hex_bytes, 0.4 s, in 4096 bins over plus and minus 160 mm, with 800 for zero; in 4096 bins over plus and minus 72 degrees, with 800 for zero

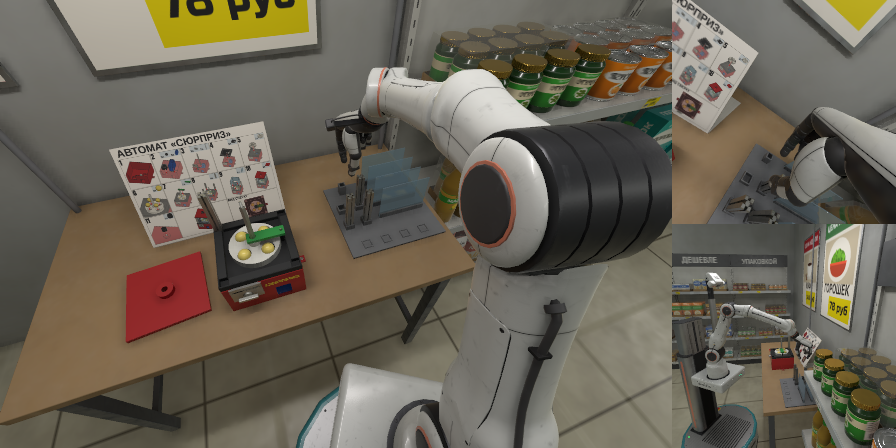R 34 518 659, -1 100 -1, -33 1 95, 22, tips 21 36 176, 21 97 178, 9 62 105, -14 57 94, -31 56 84. Base. Camera 722, 0 77 64, 100 0 0

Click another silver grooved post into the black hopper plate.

5E8842A8F8007F57F6D66800800800800800800800800800800800800800800800800800800
